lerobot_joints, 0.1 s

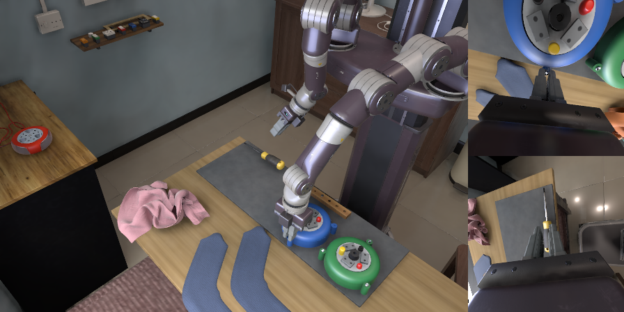R joints -18 32 68 102 -134 42 69, 285 -227 127, 29 -40 -87, -95 -6 -30, 16. L joints -13 82 13 50 0 35 17, 549 80 63, 1 0 -100, -8 100 0, 8. Torso joints 870. Base. Camera 1125 474 976, -50 -55 -67, -74 67 0
{"right_j1.pos": -18.5, "right_j2.pos": 32.1, "right_j3.pos": 68.1, "right_j4.pos": 101.7, "right_j5.pos": -134.3, "right_j6.pos": 41.8, "right_j7.pos": 69.0, "right_grip.pos": 17, "left_j1.pos": -12.6, "left_j2.pos": 81.6, "left_j3.pos": 13.0, "left_j4.pos": 50.3, "left_j5.pos": -0.2, "left_j6.pos": 34.6, "left_j7.pos": 17.3, "left_grip.pos": 8, "t1.pos": 869.9, "forward.pos": 0.0, "left.pos": 0.0, "turn_left.pos": 0.0}

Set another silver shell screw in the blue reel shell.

{"right_j1.pos": -18.5, "right_j2.pos": 32.1, "right_j3.pos": 68.1, "right_j4.pos": 101.7, "right_j5.pos": -134.3, "right_j6.pos": 41.8, "right_j7.pos": 69.0, "right_grip.pos": 16, "left_j1.pos": -12.2, "left_j2.pos": 81.5, "left_j3.pos": 13.1, "left_j4.pos": 50.4, "left_j5.pos": -0.2, "left_j6.pos": 34.3, "left_j7.pos": 16.9, "left_grip.pos": 0, "t1.pos": 870.0, "forward.pos": 0.1, "left.pos": 0.0, "turn_left.pos": 0.0}
